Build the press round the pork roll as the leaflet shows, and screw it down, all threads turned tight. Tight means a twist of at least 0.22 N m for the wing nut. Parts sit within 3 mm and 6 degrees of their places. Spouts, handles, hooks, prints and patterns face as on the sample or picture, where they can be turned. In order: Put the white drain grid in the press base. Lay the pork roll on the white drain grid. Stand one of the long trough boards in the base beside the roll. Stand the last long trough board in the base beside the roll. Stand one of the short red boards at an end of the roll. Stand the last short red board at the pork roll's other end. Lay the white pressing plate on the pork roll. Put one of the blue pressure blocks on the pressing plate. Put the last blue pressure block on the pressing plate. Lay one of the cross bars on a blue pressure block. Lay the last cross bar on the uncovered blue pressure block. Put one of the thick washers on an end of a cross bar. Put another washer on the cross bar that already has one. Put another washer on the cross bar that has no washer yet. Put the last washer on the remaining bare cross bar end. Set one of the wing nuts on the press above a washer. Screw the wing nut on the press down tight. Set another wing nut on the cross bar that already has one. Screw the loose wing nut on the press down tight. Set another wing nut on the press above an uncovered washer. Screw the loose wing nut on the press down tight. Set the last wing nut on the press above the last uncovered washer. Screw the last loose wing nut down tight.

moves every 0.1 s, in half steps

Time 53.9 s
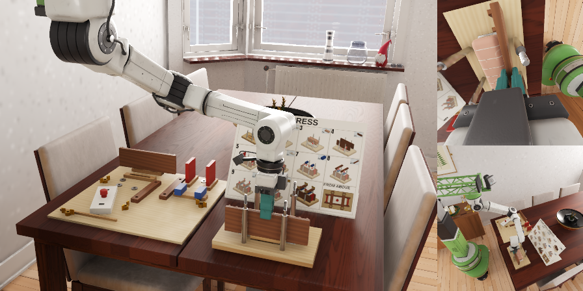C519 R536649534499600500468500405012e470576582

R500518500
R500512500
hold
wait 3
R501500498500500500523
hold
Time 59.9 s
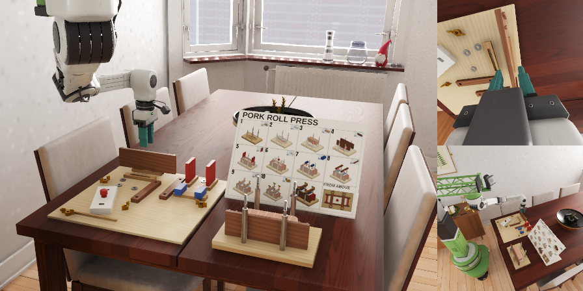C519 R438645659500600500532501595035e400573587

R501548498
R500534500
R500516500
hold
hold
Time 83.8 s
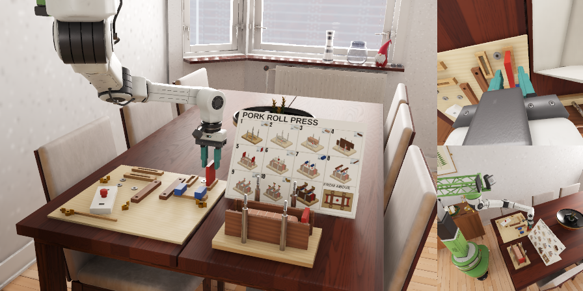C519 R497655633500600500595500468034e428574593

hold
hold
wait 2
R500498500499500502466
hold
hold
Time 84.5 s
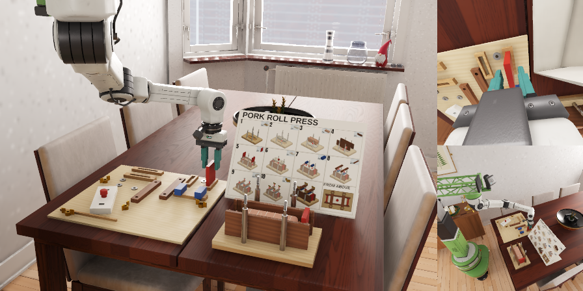C519 R497655633499600500595501468034e429575592

hold
hold
hold
hold
hold
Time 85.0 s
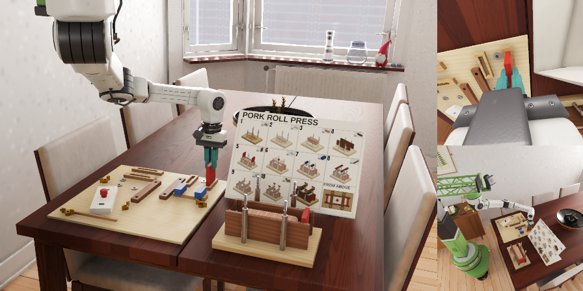C519 R497655633499600500595501468011e429575592

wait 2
R500492500
R500480500
R500460494e484480510
R503440484e477472512
R507430465e475474511
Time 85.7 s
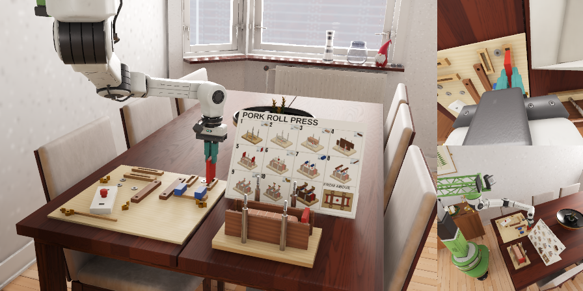C519 R497647632499600500595501468011e426571594

R515430440e475480507
R520442418e480490502
R521452408e487494500
R524464401498500499500e494500498
R525472397e503506499
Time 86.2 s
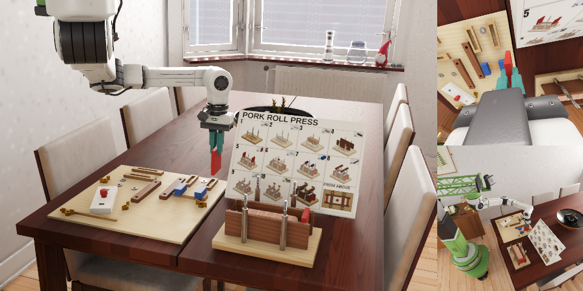C519 R502633611500600500595500468011e422568595

R523478396e511510497
R523478396e518510497
R525478397500500500500e526508498
R526480395e534510498
R525478397e541512497
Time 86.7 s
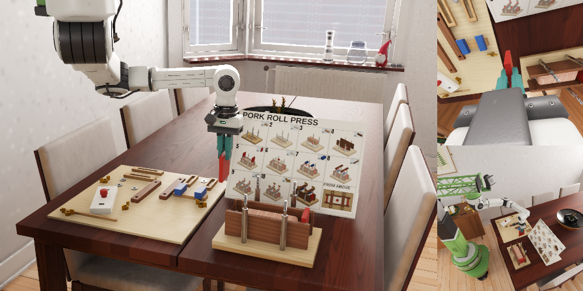C519 R509627583500600500595500468011e427571594

R525478397e547512496
R525480397e552512494
R525482399e557512491
R520492412e554514488
R517508430
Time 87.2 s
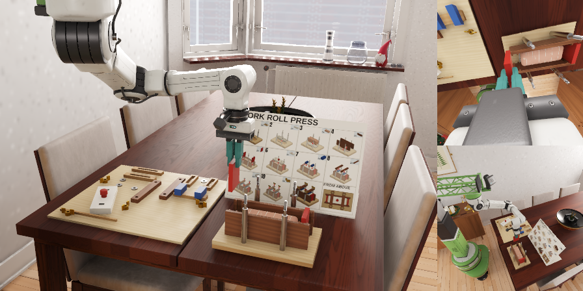C519 R515623557500600500595500468011e441574592

R511520453
R505526478
R500524494
R500512500
hold
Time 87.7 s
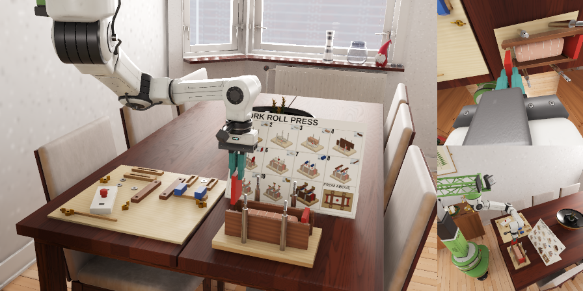C519 R516628551500600500595500468011e444578590

hold
hold
hold
R500512500
R500524500
R500532500
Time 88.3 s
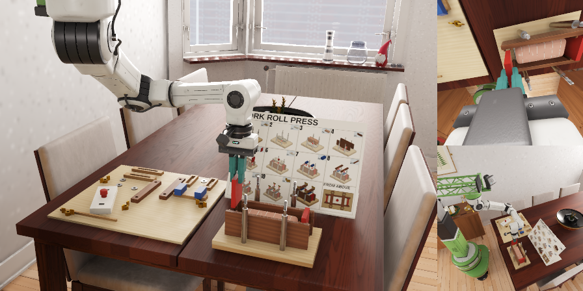C519 R517631551500600500595500468011e444579589

R500536500
R500552500e492516491
R500564500e491520489
R500564500e490522486
R500552500e492520487
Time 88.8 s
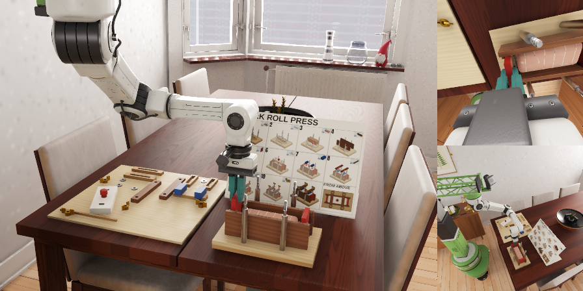C519 R517646551500600500595500468011e442584586

R500536500e494514492
R499522497
hold
R500500500
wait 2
R500500500500500500533
hold
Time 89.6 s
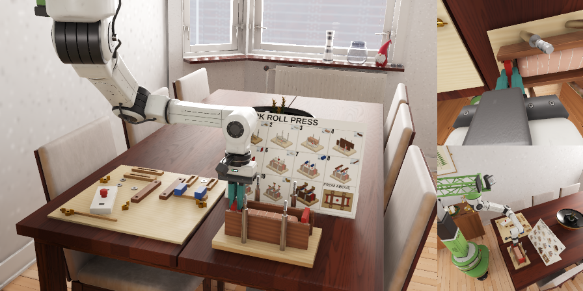C519 R517650551500600500595500468011e441586585

hold
hold
hold
hold
hold
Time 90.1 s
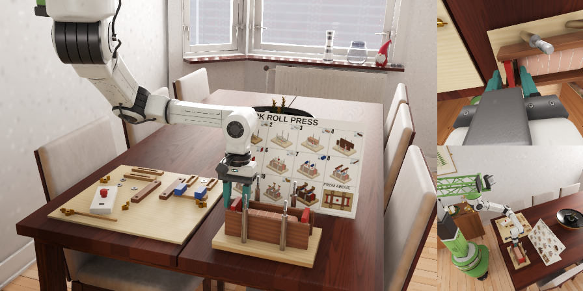C519 R517650551500600500595500468044e441586585

hold
R500490500
R500476500
R500452500
R500424500
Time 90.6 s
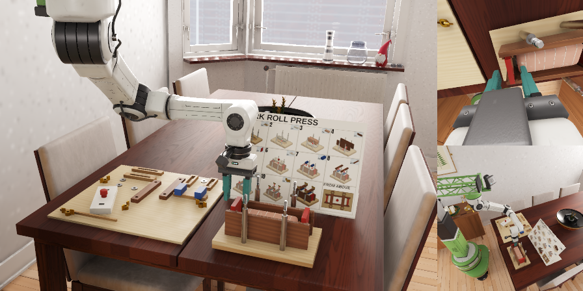C519 R517643551500600500595500468044e441584586

R498410499e509462524
R493412502
R476430509500498500500
R451452522500494500500
R424478534500490500500
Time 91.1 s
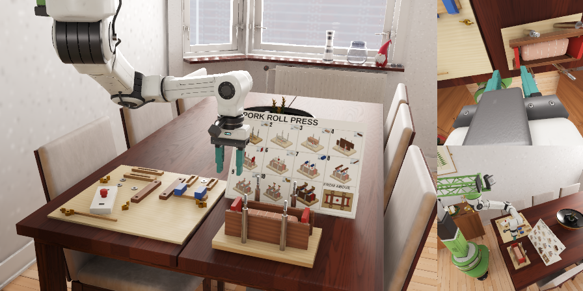C519 R509625555501600500596499471044e438577591

R407500541500488500500e387494503
R397514544500488500500e374492493
R395520546499490502500e369492483
R395522546499488502500e371490471
R397522546500488500500e373484463
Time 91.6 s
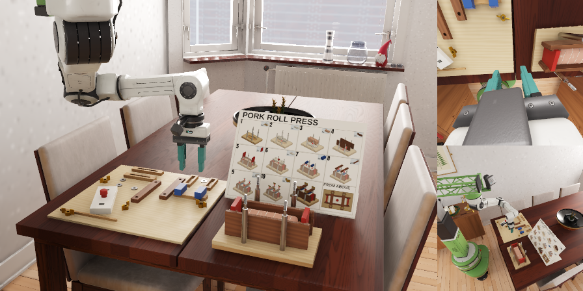C519 R482629566501600500598499482044e405575588

R397522546500488500500
R397522546499488502500
R397522544499488502500
R397522544500488500500e400468440
R397522546502488501500
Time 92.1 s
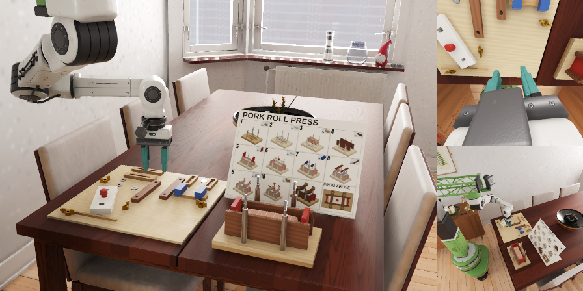C519 R455635578501600500600499492044e375569573

R397522546502488501500
R397522546500488500500
R395522546500488500500
R397522544499490502500
R397524544499490502500e460476449
